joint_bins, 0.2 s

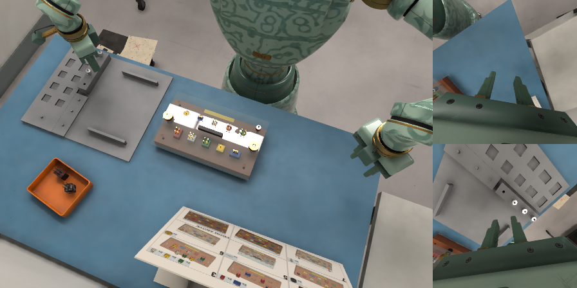R joints 121 89 -110 119 126 -109 105, 388 -436 927, 0 0 -100, -65 -76 0, 26. L joints 92 61 -72 110 135 -127 -131, 472 311 963, -1 0 -100, 69 72 -1, 40. Torso joints 256. Base. Camera 811 73 1671, -37 -13 -92, -31 95 -1

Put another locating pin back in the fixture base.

122 136 128 115 120 135 112 61 128 128 128 128 128 128 128 92 128 128 128 128
